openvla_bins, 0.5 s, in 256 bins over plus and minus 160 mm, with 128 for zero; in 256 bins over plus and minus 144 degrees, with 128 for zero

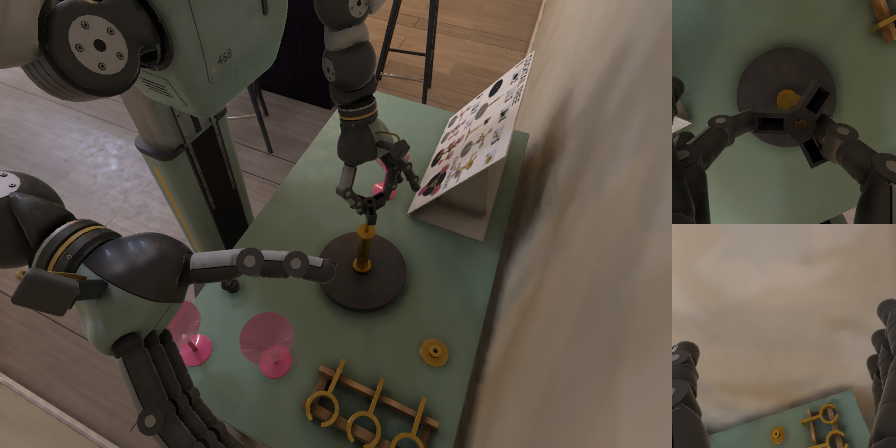R -49 99 276, 89 44 -10, -45 88 -18, 126, tips 0 -75 145, 23 74 147, 0 74 147, -23 74 147. L 67 -45 675, 20 80 57, -82 46 -35, 38, tips 0 29 144, 23 -77 145, 0 -26 146, -23 -77 145. Base. Camera 761, 1 -60 -80

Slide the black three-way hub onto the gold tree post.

128 128 128 128 128 128 255 128 128 128 128 128 128 128 128 128 128 128 128 128 132 134 128 128 128 48 128 128 128 128 128 128 128 128 128 128 128 128 128 128 128
